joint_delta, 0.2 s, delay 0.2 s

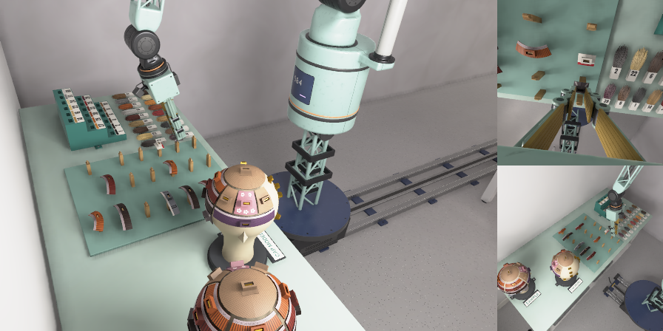R joints 1 56 111 0 30 -1, 639 -15 88, -30 0 -96, 0 -100 0, 22. Torso joints 227. Camera 1040 1067 788, -44 -68 -59, -87 49 8

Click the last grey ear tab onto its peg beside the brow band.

R436447611629329475478
